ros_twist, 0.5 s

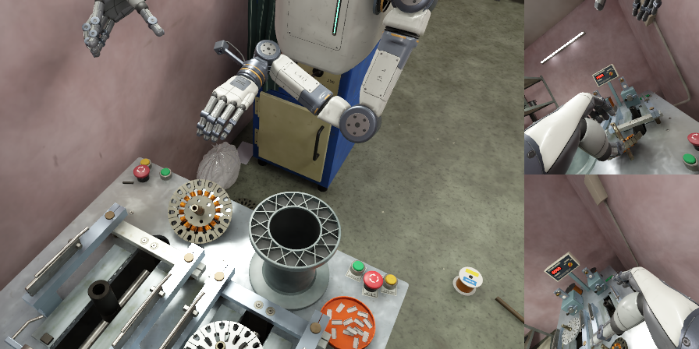R 437 -227 386, 61 69 -39, 74 -67 -5, 96, tips 15 -12 123, 21 106 124, 4 106 125, -13 107 122, -28 104 102. L 384 -101 170, 68 -12 -73, -74 -15 -66, 50, tips 15 -14 124, 21 -79 125, 4 -79 125, -13 -79 121, -27 -81 109. Camera 945 332 843, -58 -31 -76, -49 87 2

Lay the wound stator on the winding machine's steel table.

finished: true
